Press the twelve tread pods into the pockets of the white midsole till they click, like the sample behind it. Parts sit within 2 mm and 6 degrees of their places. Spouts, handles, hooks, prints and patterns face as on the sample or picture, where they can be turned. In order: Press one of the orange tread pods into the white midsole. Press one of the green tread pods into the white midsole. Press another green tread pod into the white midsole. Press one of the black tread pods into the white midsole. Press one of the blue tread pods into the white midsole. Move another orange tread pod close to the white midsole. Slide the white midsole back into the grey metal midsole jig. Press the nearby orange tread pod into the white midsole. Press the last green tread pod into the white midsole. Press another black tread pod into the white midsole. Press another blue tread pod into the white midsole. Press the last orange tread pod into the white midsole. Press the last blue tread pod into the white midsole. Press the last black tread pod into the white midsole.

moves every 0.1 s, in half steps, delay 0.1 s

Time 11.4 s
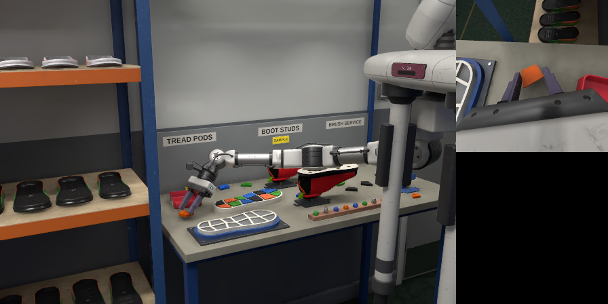C514 R460649614448571453433501575043e579603622

R525472485503534474500
R524480479503544471500
R522484478504550473500
R522484478505552475500
R522486478507554476500
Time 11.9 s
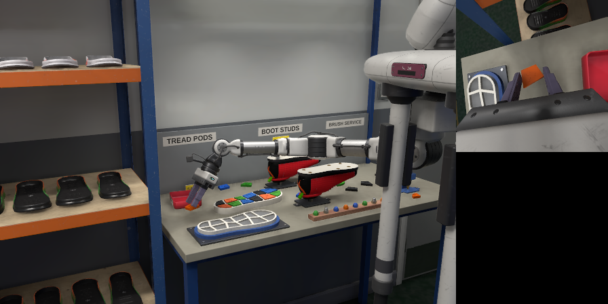C514 R466642610453584472462509592043e584593630

R523488476508556479500
R521488475508556482500e483460485
R523488476508558486500e482464483
R524490475511560490500
R524492475513560494500
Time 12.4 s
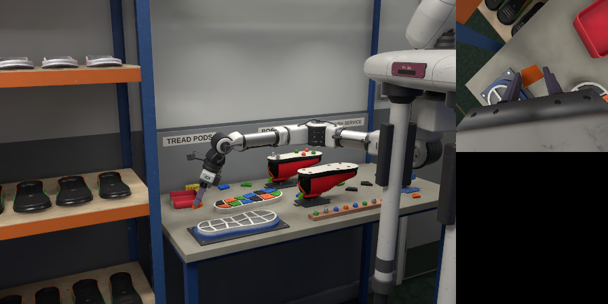C514 R472639604461592500512505599043e581582628

R522492474514560496500
R523496472513560501500
R526496471516562505500
R527496474518562508500
R525498473519560511500
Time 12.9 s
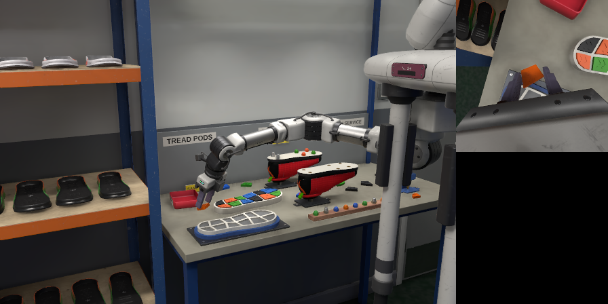C514 R479638597471591531561493579043e575574620

R525500473521558515500
R525500473522558518500
R528502472522554522500
R529508471520546521500
R528514472518534517500
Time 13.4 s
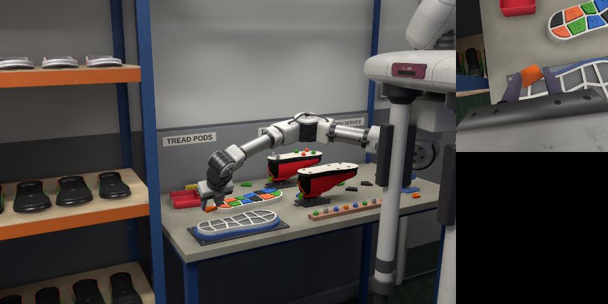C514 R485637590483578560593493536043e567573607

R525518477514524513500
R516520488507512508500
R508518498501506503500
R502510501
hold
